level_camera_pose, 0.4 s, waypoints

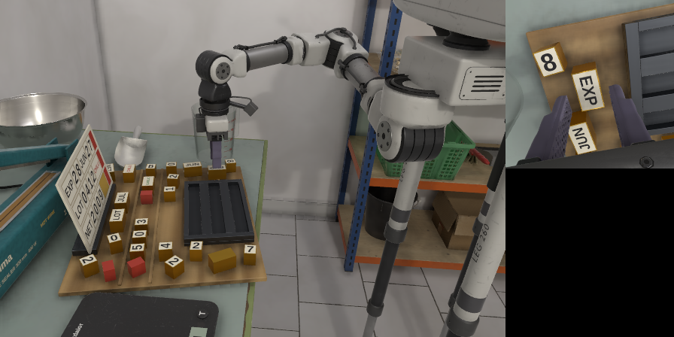R -75 459 901, 0 100 0, 19 -1 -98, 38. Base. Camera 521, 2 47 88, 100 -3 0
R481615475500600500519499402038 B500500500

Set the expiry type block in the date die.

R482619475500600499519499402038
